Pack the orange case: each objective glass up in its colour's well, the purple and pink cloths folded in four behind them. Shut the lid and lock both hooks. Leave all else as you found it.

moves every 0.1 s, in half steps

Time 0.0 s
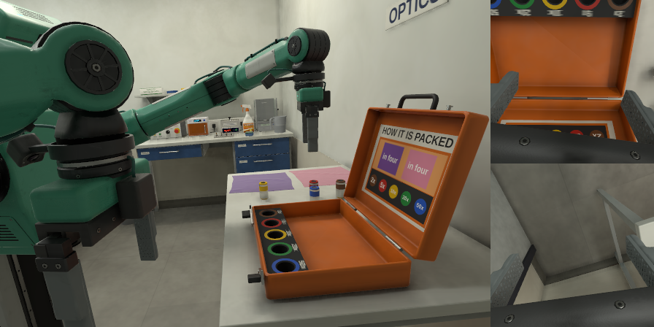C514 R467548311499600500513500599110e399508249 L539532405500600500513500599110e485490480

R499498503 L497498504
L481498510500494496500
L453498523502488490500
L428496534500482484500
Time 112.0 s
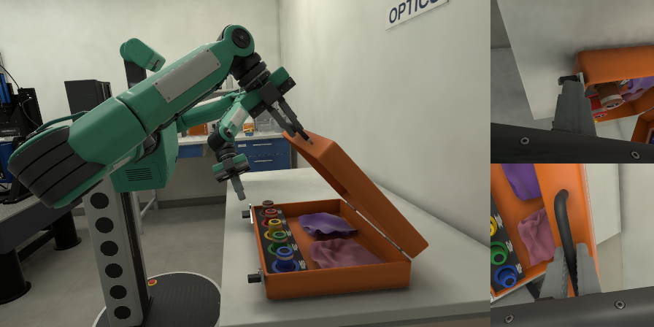C514 R527523396556583501583444503010e433520348 L495575442527576442595469503000e502502560

R412572506501500520500
R419578505500500518500
R428584505500500518500e441538500
R432590504500500518500e442536502
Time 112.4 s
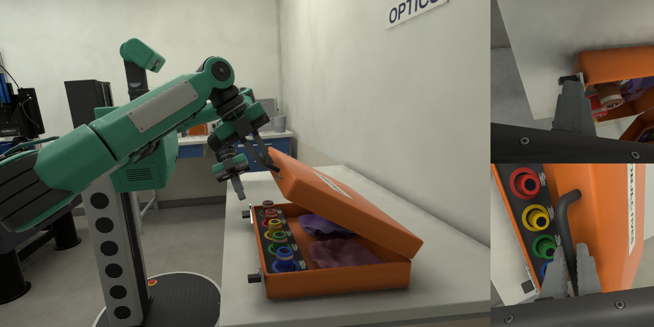C514 R511541396545589500589455503010e419528346 L495575442527576442595469503000e502502560

R442590506502500517500e445532502
R451586506502500517500
R462578505501500515500
R471570504502500512500
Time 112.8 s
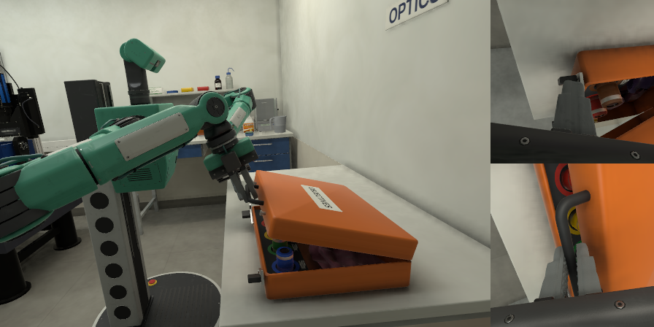C514 R502559395535594500594465503010e408533347 L496575442527576442595469503000e502502560

R477560503501500511500
R482550505502500508500
R487542505501500506500
R490536503501500506500e496504500
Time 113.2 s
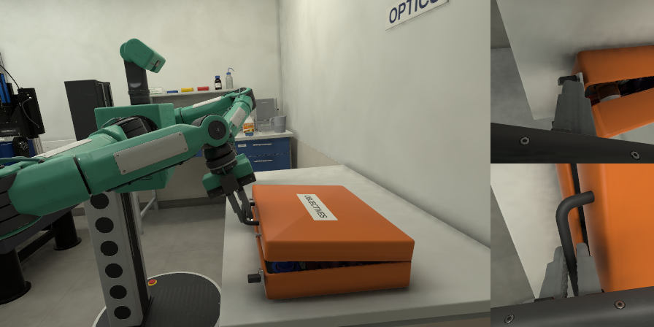C514 R499570395530595501595470504010e404533348 L496575442527577442595469503000e502502560

R493528504
R495518503502502504500
R495512503502502504500
R495508503
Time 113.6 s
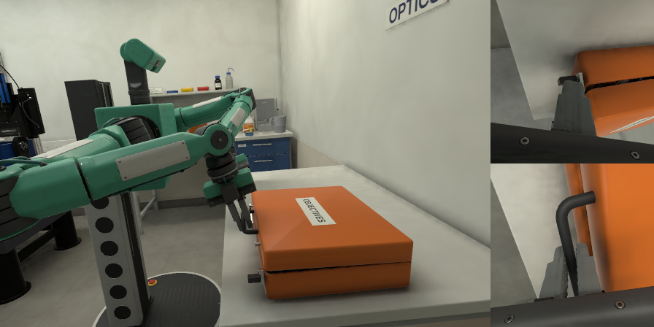C514 R498575395527596501596473503010e404533348 L496575442527577442595469503000e502502560

R497506504501500502500
R497506504
R497504504501502502500
R497504504
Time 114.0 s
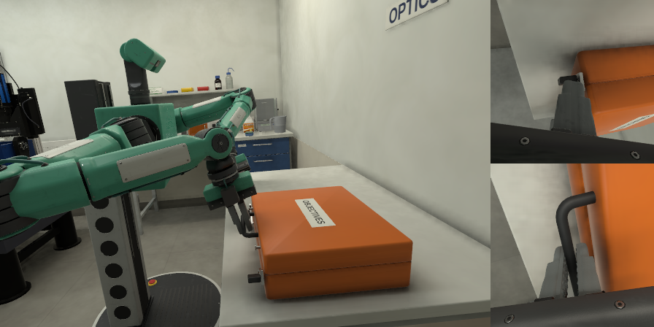C514 R498577395526596501596474503010e404533348 L496575442527576442595469503000e502502560

R497504504
R497506504
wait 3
L498498501
L500498500
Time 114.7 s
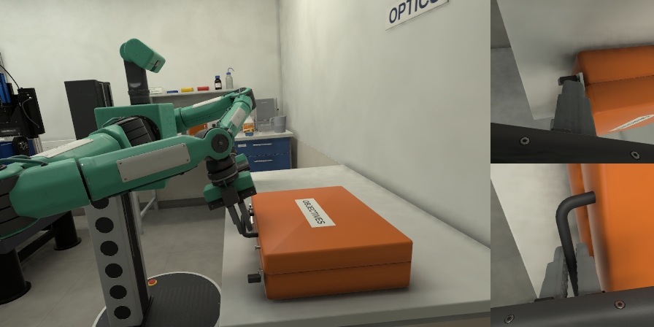C514 R498577395527596501596473503010e404533348 L496575442527576442595469503000e502502559

hold
hold
hold
R498498501500500500500
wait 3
R498498501500502500514
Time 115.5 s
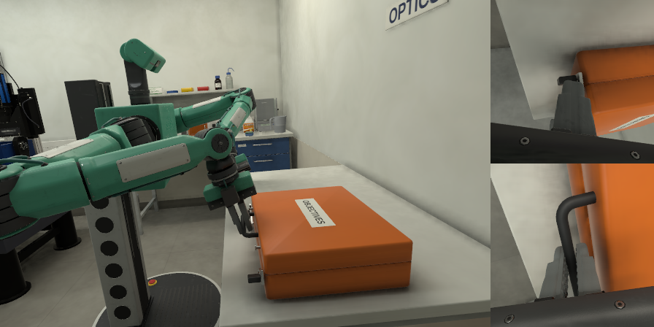C514 R498577395527596501596473504010e404533348 L496575442527576442595469503000e502502559

hold
hold
hold
R495488503
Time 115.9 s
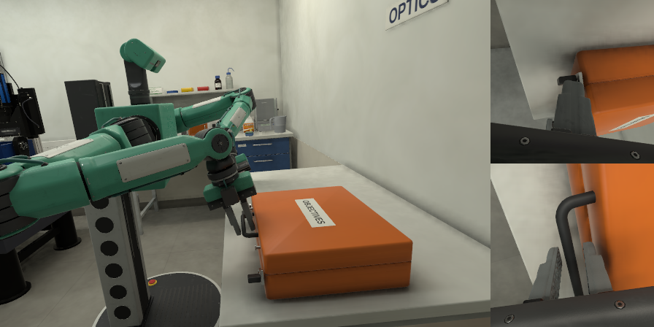C514 R498576395527596500596473503024e404533348 L496575442527576442595469503000e502502559

R487462500501500502500
R482444487504498500500
R484448454513496500500
R491462423522494499500e448532512
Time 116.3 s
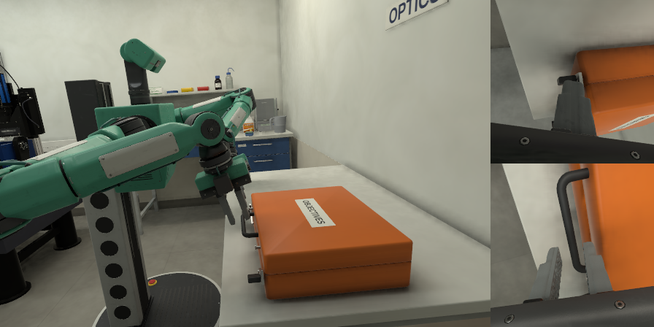C514 R495566389526596508596473503024e399535349 L496575442527576441595469503000e502502559

R497482409529492498500e457530514
R500494402529492498500e472522511
R499498401529492498500e483516507
R501504404528492497476e495510503
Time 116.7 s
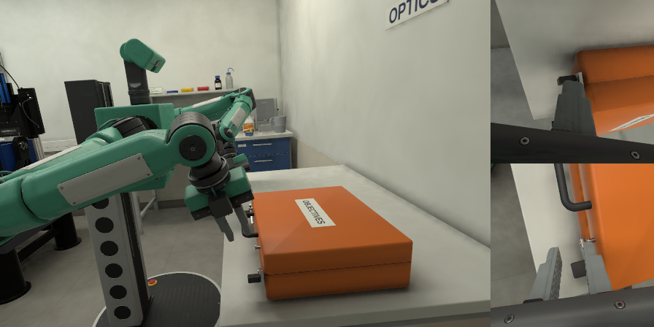C514 R496565370526592528596472503024e392540351 L496575442527576442595469503000e502502559

R506520409526494498500e506506499
R509538418522494499500e518498495 L499506498
R510560438518494500500e518498495 L502530490
R509572466512496498500e516500496 L501550481
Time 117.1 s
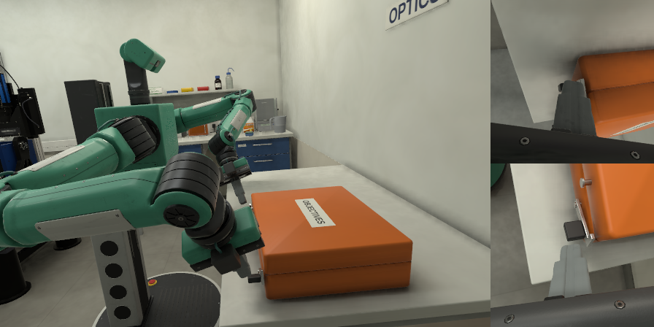C514 R498575352525584547595470503000e394541350 L496579440527577442595469503000e502504558

R507572496e506502499 L501558477502502499500
R502560517e498502501 L499548478
R500538525e498502501 L500522479500500500500
R498514526 L499498480
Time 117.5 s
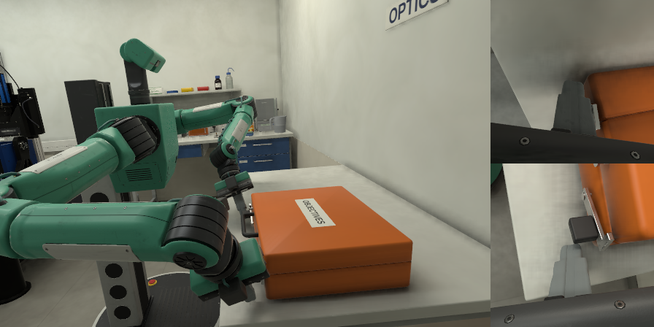C514 R500587355526584548595469503000e394541350 L497587435527577442595469502000e502511552

R500488521 L499480485
R498474517 L500472487
R500468518 L499470485
R500470521 L498472483
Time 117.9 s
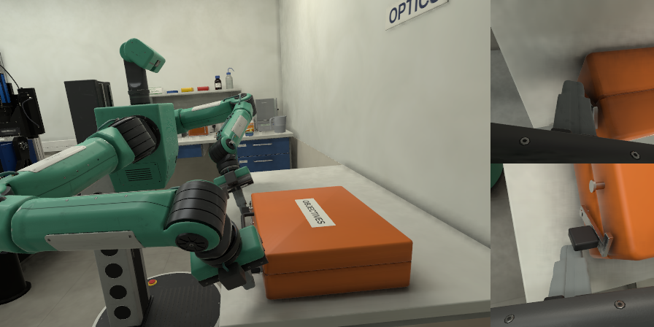C514 R499582358526584548595469502000e394541351 L497582431527577442595469503000e501509549

R500470525 L499474480
R498474526 L498478479
R498482526e503508501 L498484479
R498488526e503508501 L499490480
